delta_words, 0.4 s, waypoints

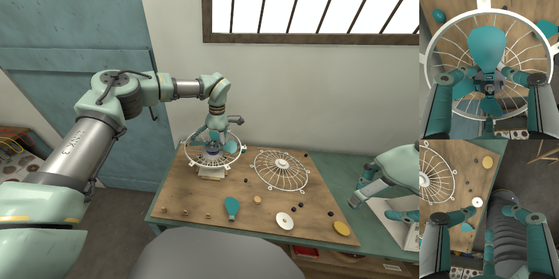R 356 306 150, 0 100 0, -34 0 -94, 54, tips 0 -35 146, 31 18 146, -31 18 147. L 32 403 458, 3 100 -3, 33 -4 -94, 102, tips 0 34 146, 29 -17 147, -95 -55 130. Base. Camera 594, 0 64 77, 100 0 0

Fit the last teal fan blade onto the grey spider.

R right 0 open 1t500500500i501500500m500500500 L right 9 up 52 near 47 tipaway 1 ccw 12 tipleft 1 open 1t500501499i501499500m500500500 B500500500
